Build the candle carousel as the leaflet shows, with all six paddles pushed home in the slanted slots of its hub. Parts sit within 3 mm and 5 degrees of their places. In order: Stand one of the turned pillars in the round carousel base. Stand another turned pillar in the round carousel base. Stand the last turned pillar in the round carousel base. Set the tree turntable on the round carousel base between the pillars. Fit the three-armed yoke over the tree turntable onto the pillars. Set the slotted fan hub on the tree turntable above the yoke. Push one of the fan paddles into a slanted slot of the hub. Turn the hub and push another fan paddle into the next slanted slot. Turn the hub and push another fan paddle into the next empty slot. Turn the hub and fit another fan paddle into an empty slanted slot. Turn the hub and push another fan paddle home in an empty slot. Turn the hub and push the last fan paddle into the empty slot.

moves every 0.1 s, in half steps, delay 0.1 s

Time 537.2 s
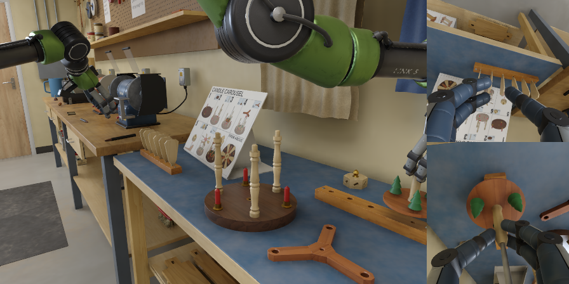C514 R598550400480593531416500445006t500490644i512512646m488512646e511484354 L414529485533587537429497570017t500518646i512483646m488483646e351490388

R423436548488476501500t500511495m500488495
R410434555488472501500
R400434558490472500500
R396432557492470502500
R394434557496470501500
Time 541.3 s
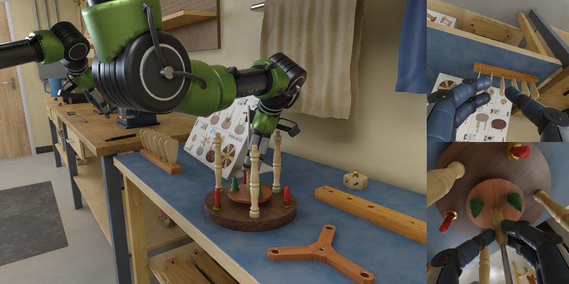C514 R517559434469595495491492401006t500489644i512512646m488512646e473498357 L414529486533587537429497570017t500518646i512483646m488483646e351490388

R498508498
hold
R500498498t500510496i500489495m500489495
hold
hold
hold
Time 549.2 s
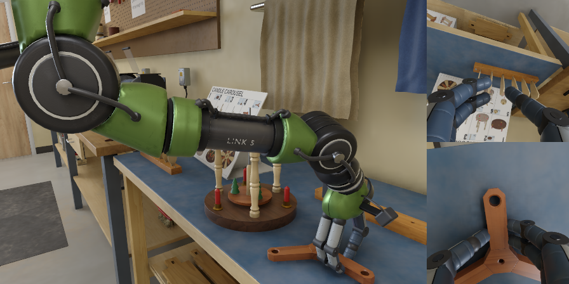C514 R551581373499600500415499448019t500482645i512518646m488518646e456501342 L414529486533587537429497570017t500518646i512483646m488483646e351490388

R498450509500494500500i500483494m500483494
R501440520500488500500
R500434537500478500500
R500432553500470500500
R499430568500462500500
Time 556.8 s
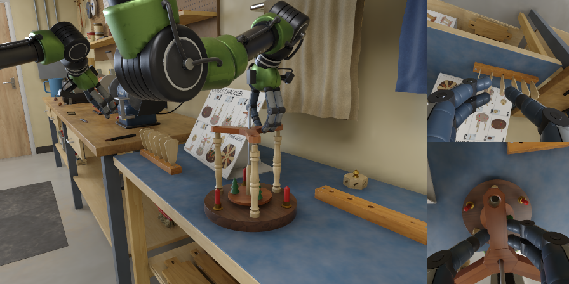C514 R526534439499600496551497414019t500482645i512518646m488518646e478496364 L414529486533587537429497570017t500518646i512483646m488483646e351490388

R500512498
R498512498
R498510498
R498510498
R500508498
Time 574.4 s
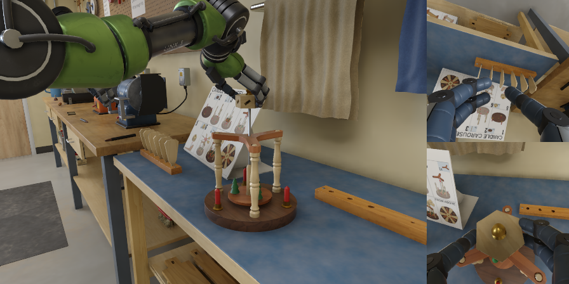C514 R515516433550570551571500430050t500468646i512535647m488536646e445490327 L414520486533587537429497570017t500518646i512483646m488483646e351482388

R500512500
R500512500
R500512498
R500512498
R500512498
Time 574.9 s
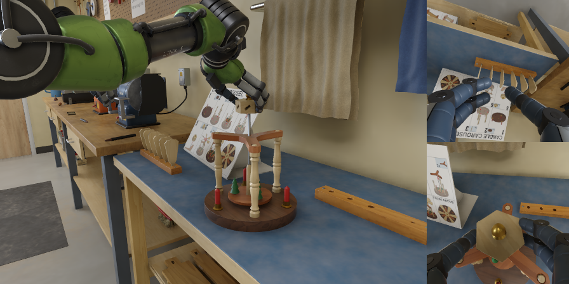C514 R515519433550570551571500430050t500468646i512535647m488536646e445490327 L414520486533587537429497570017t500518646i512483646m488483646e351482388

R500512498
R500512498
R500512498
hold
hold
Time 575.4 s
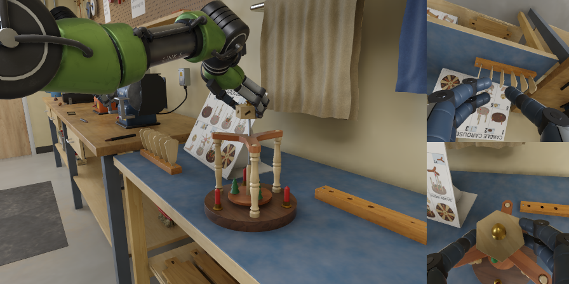C514 R515522433550570551571500430050t500468646i512535647m488536646e445490326 L414520486533587537429497570017t500518646i512483646m488483646e351482388

hold
Rt500516496i500482496m500490498 L512508506500502500500
Rt500505499i500494499m500497500 L525520513498504502500
R500500500t500499500i500501500m500501500 L549538526497508505500
Rt500498500i500502500m500502500 L570554537493512506500
Rt500497500i500503500m500503500 L588564545492516508500
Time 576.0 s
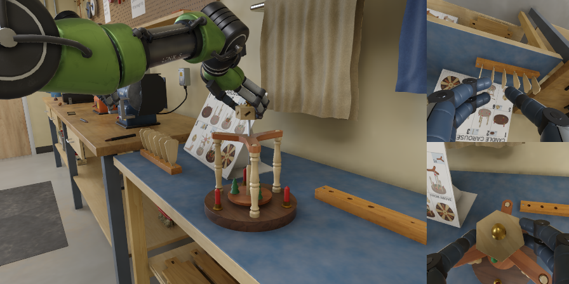C514 R515522433550570551571500430052t500467646i512535647m488536646e445490326 L416523487533587536430497571017t500518646i512483646m488483646e354484392

Rt500496500i500504500m500504500 L595568548492516508500
R500492500t500488500i500509500m500509500 L597568548492516508500
R500480498t500490500i500506500m500506500 L597568548492516508500
R498458498t500493500m500503500 L596566544494516508500
R500444498498502500500 L589560541494514508500
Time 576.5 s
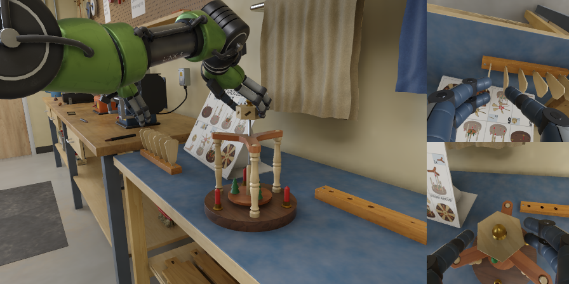C514 R515521433550570551572500430070t500457646i512543647m488544646e445490327 L439540499530592526440497580017t500518646i512483646m488483646e370491411

R503442497495506507500 L569546531495510507500
R507452496491510516500 L548530522497508505500
R507468496487516525500 L523514509
R506480499482520531500
R504488501481524533500 L500500498
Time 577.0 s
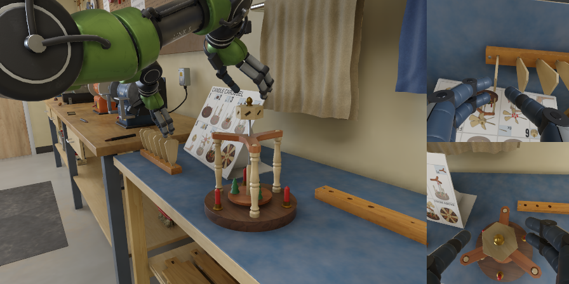C514 R516511433547575547568502427072t500455646i512544647m488544646e449491331 L454550505528594520447497585017t500518646i512483646m488483646e383492423

R502490502481524533500
R501492504481524533500
R501492504479524534500
R499490504479524535500
R499490504479526534500
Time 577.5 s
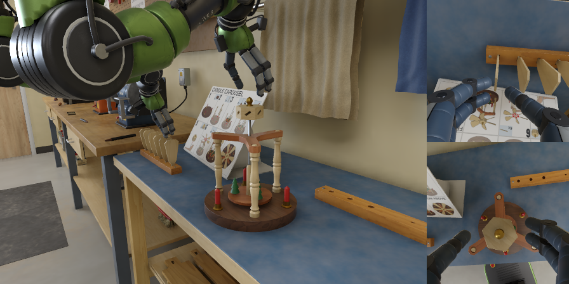C514 R517509433530592525551506414072t500455646i512544647m488544646e459492343 L454550505528594520447497585017t500518646i512483646m488483646e383492423

R499490504479524534500
R499492504480524531500
R498496502483520526500
R498504502486516522500
R498516500489512517500
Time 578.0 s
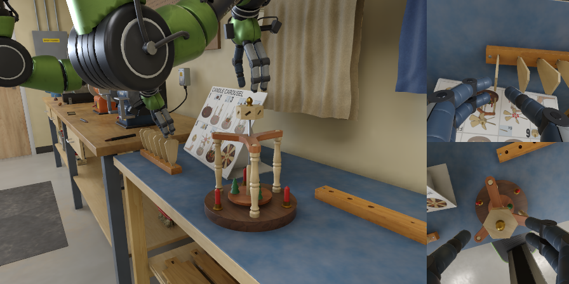C514 R517508434508600506532503405072t500455646i512544647m488544646e468491355 L454550506528594520447497585017t500518646i512483646m488483646e383492423

R498526500492508512500
R498532498
R498534498
R500530498
R500522498
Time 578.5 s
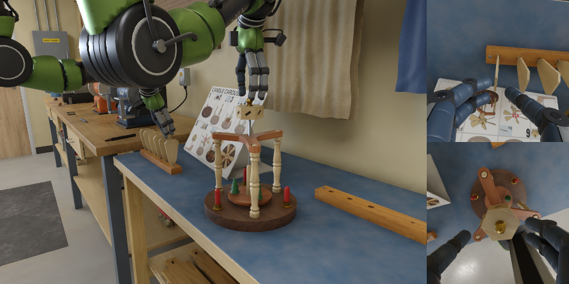C514 R516513434499600500526500404072t500455646i512544647m488544646e470491356 L454550506528594520447497585017t500518646i512483646m488483646e383492423

R500510498
hold
hold
hold
L508484492497496505500
L518480488495494507500
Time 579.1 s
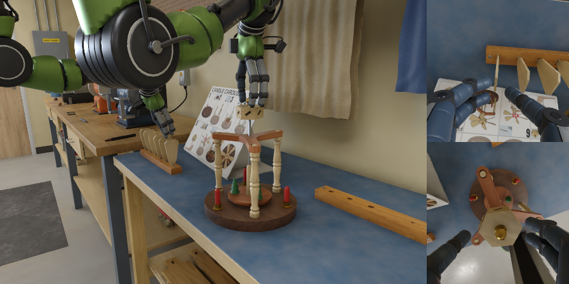C514 R516516434500600500526500404072t500455646i512544647m488544646e469491355 L454550506528594520447497585017t500518646i512483646m488483646e383492423

L513508495498498502500
L501548506503504497500
L498566511
L502560510
L508542508
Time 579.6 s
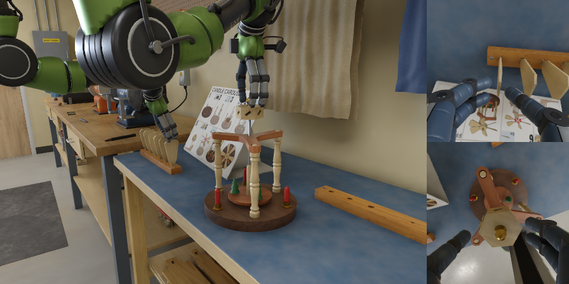C514 R517516434500600500526500404072t500455646i512544647m488544646e469491355 L456555506526594520447497585017t500518646i512483646m488483646e385492425

L507526505
L504512501
hold
hold
hold
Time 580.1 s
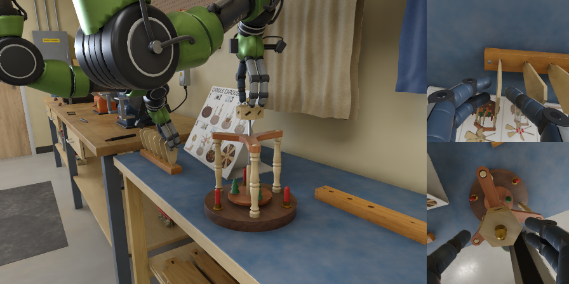C514 R516516434500600500526500404072t500455646i512544647m488544646e469491355 L458562507527594520447497585017t500518646i512483646m488483646e387492426

Rt500508500i500492500m500491500 Lt500494500i500505500m500505500
Rt500512500i500488500m500488500
Rt500512500i500488500m500488500 Lt500494500
Rt500512500i500488500m500488500 Lt500494500i500505500m500505500
Rt500512500i500488500m500488500 Lt500494500i500505500m500505500
Rt500513500i500488500m500488500 Lt500494500i500505500m500505500
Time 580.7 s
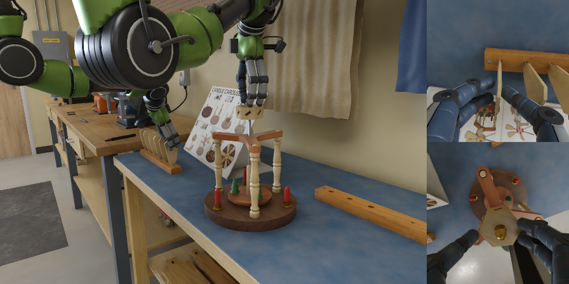C514 R516516434500600500526500404048t500467646i512532647m488532647e469491355 L458562507527594520447497585006t500511646i512488646m488488646e387492426

Rt500513500i500488500m500488500 Lt500499500i500505500m500505500
Rt500513500i500488500m500488500 Lt500494497i500504498m500504498
Rt500506500i500489500m500489500 Lt500488494i500508496m500508496
Rt500505500i500494500m500495500 Lt500482490i500511494m500511494
Rt500502499i500499499m500499499 Lt500484491
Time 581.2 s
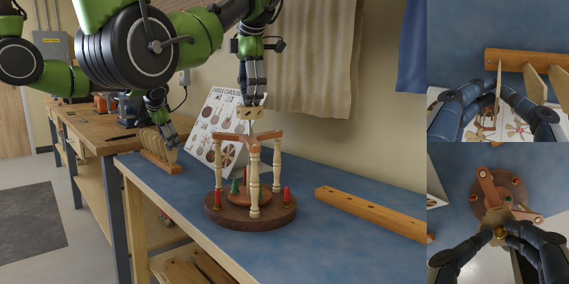C514 R516516434500600500526500404012t500486646i512515647m488515647e469491355 L458562507527594520447497585000t500508646i512491647m488491647e387492426

Rt500507498i500497499m500497499 Lt500484492i500512495m500512495
Rt500509497i500494498m500495498
Rt500511495i500491497m500492497
Rm500492497 L498496498
Rt500508496i500493497 L498490498
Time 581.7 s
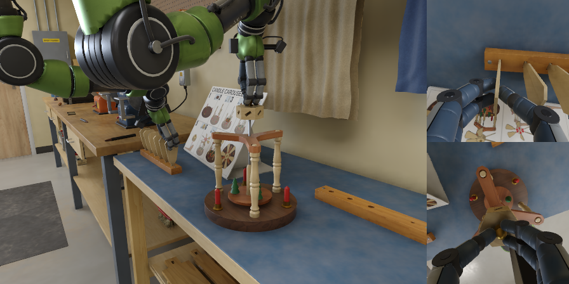C514 R516516434500600500526500404006t500489645i512512646m488513646e469491355 L458562507527594520447497585000t500507645i512491646m488491646e387492426

Rt500507497 L500478498
Rt500507498 L500462498
L501454496500500498500
L504454491495498497500
L509462486490494492500
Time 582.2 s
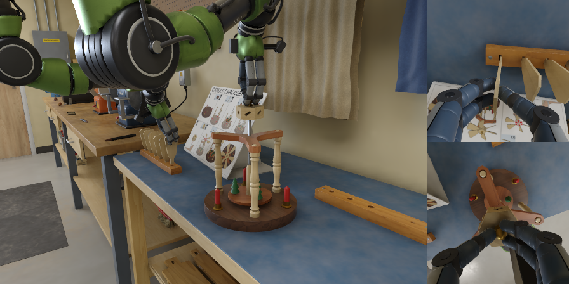C514 R516517434500600500526500404005t500489645i512511646m488512646e469491355 L458557507527594520447497585000t500507645i512491646m488491646e386492426

Rt500507497i500495498m500494498 L517474478480490486500
Rt500506498i500496499m500495499 L522486472475488481500
Rt500505498 L527492467470486478500
Rm500495498 L529494465468484479500
Rt500504498i500497498m500496498 L528494463466482477500
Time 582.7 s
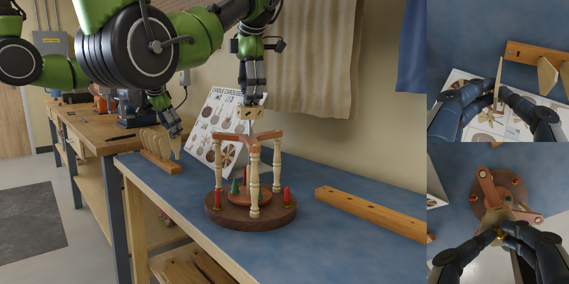C514 R516516434500600500526500404006t500489645i512511646m488513647e469491355 L462550501537593509441516579000t500507645i512491646m488491646e387492426

Rt500503499i500498499 L528494461464482477500
Rm500497499 L526494461464484477500
Rt500504498i500496499m500495498 L526492461464484477500
Rt500506498m500494498 L526490463465484479500
L526486463465484479500
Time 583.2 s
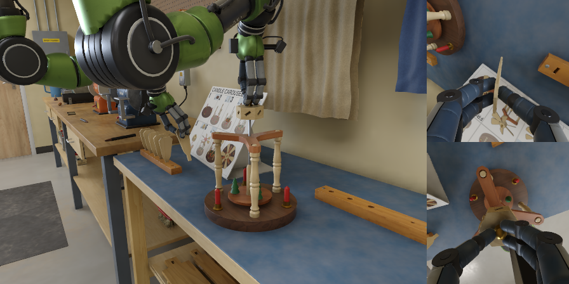C514 R516516434500600500526500404006t500489645i512512646m488513646e469491355 L470549492553584490437546562000t500507645i512491646m488491646e388492428

L526484463465484479500
Rt500505498 L526484463465486479500t500486493i500513494m500513494
Rm500496498 L526482463465486479500
Rt500504499 L524480464463486480500
Ri500497499 L523478464463486480500
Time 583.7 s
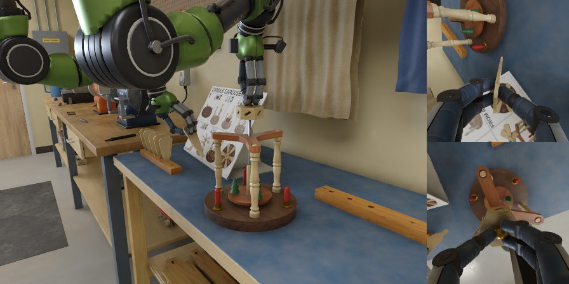C514 R516516434500600500526500404006t500489645i512511646m488512646e469491355 L476546484567570476440571537000t500507645i512491646m488491646e388492429

L523478464461486482500
L521476466461486482500
Rt500504498m500496499 L519472467461486482500
Rt500503498 L515470468461488482500
Rt500503499i500498499m500497499 L513468468461488482500
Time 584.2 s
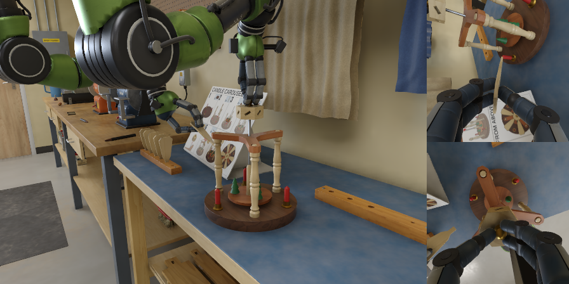C514 R516516434500600500526500404006t500489646i512511646m488513646e469491355 L482541477579552467448585510000t500507645i512491646m488491646e388492430

Rt500503499m500496499 L510466471461490482500
Rt500505498i500496498m500495498 L505462470461490482500
Rm500494498 L501460469459492483500
L500460465461492484500
Rt500505498 L498462464464494486500
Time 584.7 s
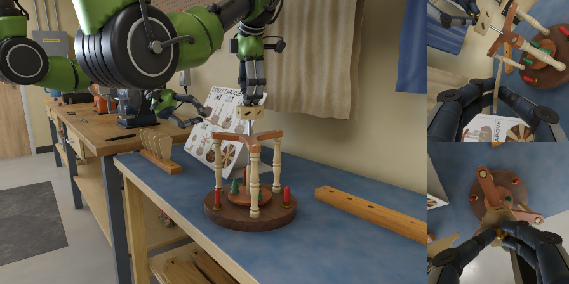C514 R516516434500600500526500404006t500489645i512511646m488512646e469491355 L485532469588527462462589475000t500507645i512491646m488491646e387492429

Rt500506498 L501468461469494489500
L511476460477496491500
L522484460486498493500
L530492460
L529498467
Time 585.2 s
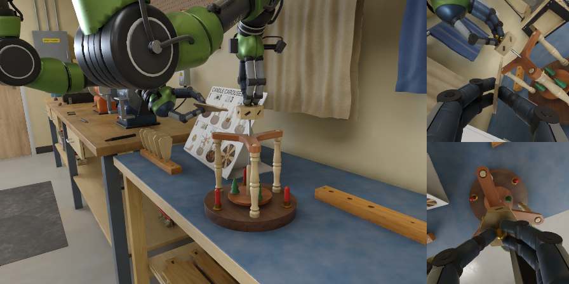C514 R516516434500600500526500404006t500489645i512511646m488512646e469491355 L487525461592511461470584454000t500507645i512491646m488491646e384492426

L523500476
L513500487
L505498493
hold
hold
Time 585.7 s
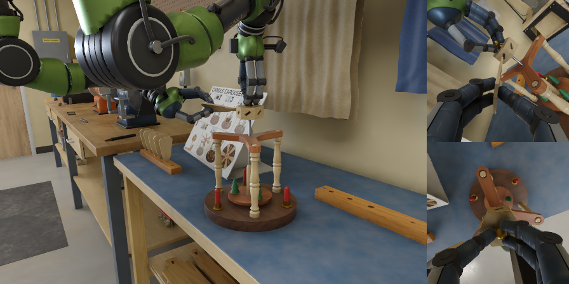C514 R516516434500600500526500404006t500489645i512511646m488512646e469491355 L492525456592510461471584453000t500507645i512491646m488491646e385492425

hold
L502498498500502500500
L505500495500504502500
Rt500505498i500497499 L509500494500504502500
L511500493500506502500
L510498491502506502500
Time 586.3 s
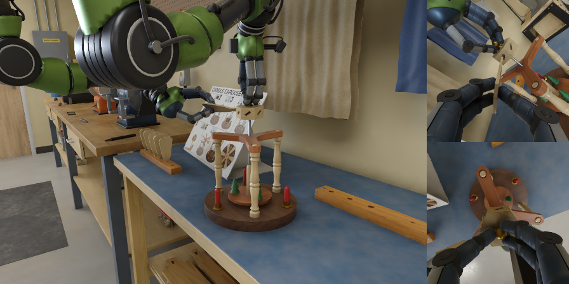C514 R516516434500600500526500404006t500489645i512511646m488512646e469491355 L493525455591511460470583454000t500507645i512491646m488491646e386492426

L508498492
L508498490
L508498490
L508498490
L508500490
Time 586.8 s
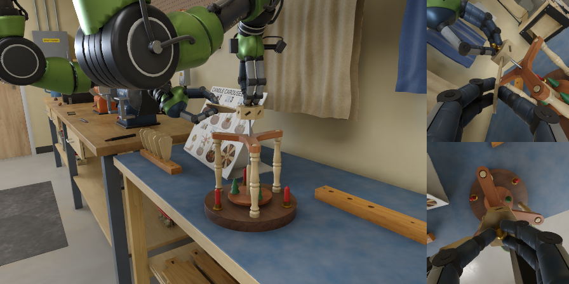C514 R516516434500600500526500404006t500489645i512511646m488512646e469491355 L495525453590512458468584456000t500507645i512491646m488491646e387492427

L508500490
L508498490
L506498490
L506498490
L506498490
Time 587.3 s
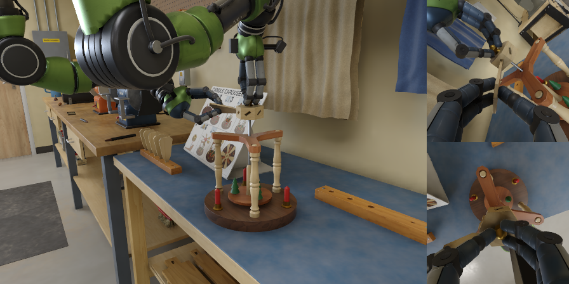C514 R516516434500600500526500404006t500489645i512511646m488512646e469491355 L497525452590512458468584456000t500507645i512491646m488491646e388492427

hold
R498498498 L498498498
hold
hold
hold
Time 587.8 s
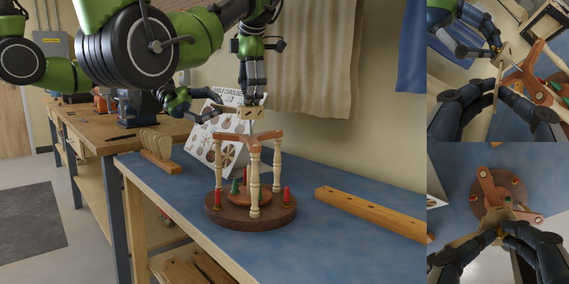C514 R517516434500600500526500404006t500490645i512512646m488513646e469491355 L498525451590512458468584456000t500507645i512491646m488491646e388492427

hold
Lt500487494i500513494m500514494
Rt500503499 Lt500489495i500512495m500512495
Rt500501500i500498500m500497499 Lt500495498i500505498m500505498
Rt500499500i500501500m500501500 Lt500501500i500499500m500499500
Rt500498500i500502500m500502500 Lt500502500i500498500m500498500
Rt500497500i500504500m500503500 Lt500503500i500497500m500497500
Rt500496500i500504500m500504500 Lt500503500i500496500m500496500
Rt500492500i500507500m500507500 Lt500508500i500493500m500493500
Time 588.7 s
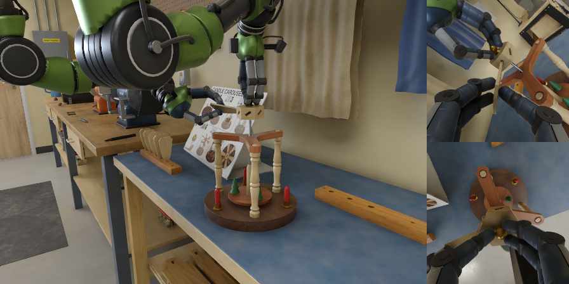C514 R516516434500600500526500404011t500487645i512515647m488515647e469491355 L498525451590512458468584456004t500510645i512489646m488489646e388492427

Rt500493500i500505500m500505500 Li500495500m500495500
Rt500494500m500503500
hold
Lt500501500
R500496498 L498500498
R500494498500502500500 L495504497
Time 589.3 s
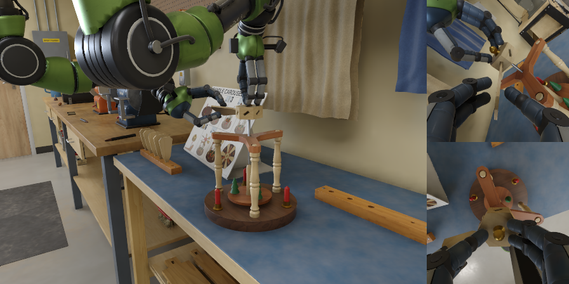C514 R516516434500600500526500404025t500479645i512520647m488521647e469491355 L498525451590512458468584456017t500518645i512483646m488483646e388492427

R500494498500512500500 L492504502
R498494498500522500500 L485502507
R498496498500532500500 L472498523
R498498498500538498500 L461498536
R498500498500542498500 L455502545507502503500
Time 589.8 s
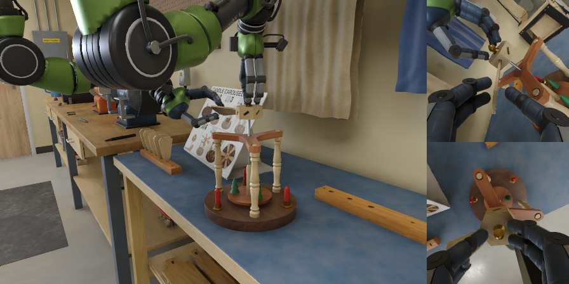C514 R517515434499600500515500401025t500478645i512520647m488521647e468491355 L495525453590512458468584456017t500518645i512483646m488483646e387492427

R498500498502542500500 L453506548513506505500
R498498500502542500500 L458512549523510509500
R498500498500540500500 L464518547532512513500
R500504498500530498500 L468520546539514516500
R500506498500518498500 L467520544541514517500
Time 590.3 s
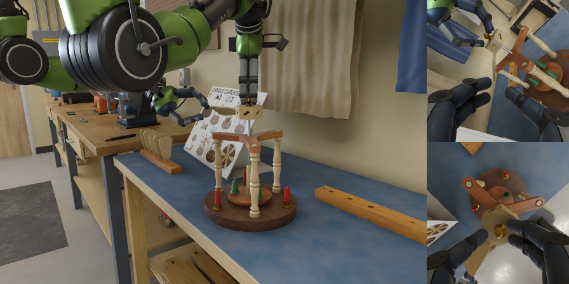C514 R516516434500600500482500402025t500478645i512520647m488521647e466492352 L486528464587522455461587468017t500518645i512483646m488483646e388492429

L467520544541514517500
R498502498500504500500 L467520544541514517500
L468518546541516517500
L468518546541516517500
L466518547541514517500
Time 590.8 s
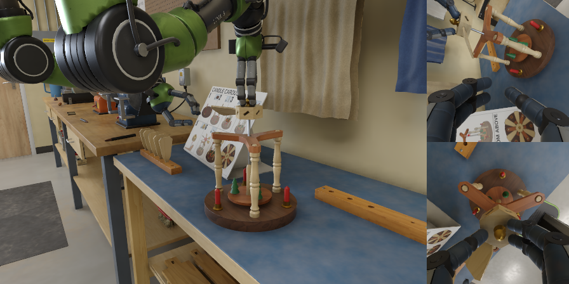C514 R516517434500600500473500404025t500478645i512520647m488521647e465492352 L478533475577547457448586502017t500518645i512483646m488483646e389491432

L465518545541514517500
L465518545539514518500
L467518544539516518500
L466516547539516518500
L466516547541516519500
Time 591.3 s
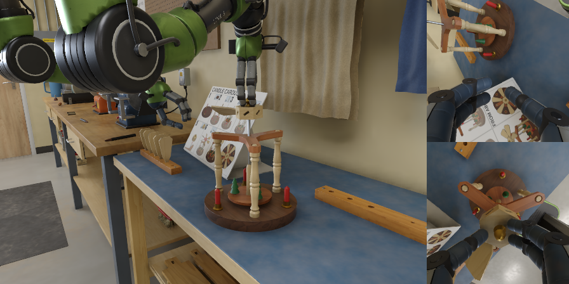C514 R516517434500600500473500404025t500478645i512520647m488521647e465492352 L471538485565567465440574531017t500518645i512483646m488483646e390491432

L465516545541514519500
L465516543539514520500
L465514543539514518500
L465514545539516518500
L463514545539516518500
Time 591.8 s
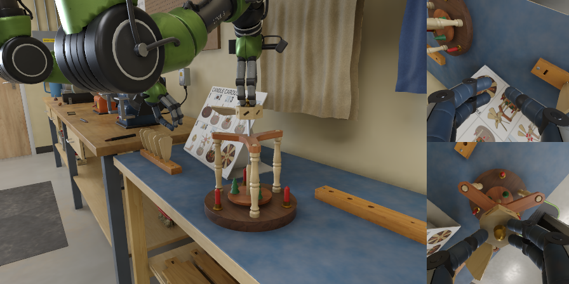C514 R516517434500600500473500404025t500478645i512520647m488521647e465492352 L462543497549586484437548561017t500518645i512483646m488483646e389491430

L463514545539516520500
L463514545539516520500
L463514543539516520500
L466520541537516518500
L471528535532514515500
